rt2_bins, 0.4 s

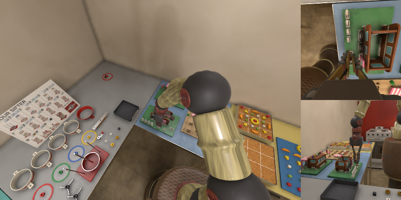R 455 224 75, 0 0 -100, 97 -25 0, 7. Base. Camera 49 210 935, 58 12 -81, 21 -98 0

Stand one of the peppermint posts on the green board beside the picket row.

0 128 128 123 128 128 128 245 128 128 128
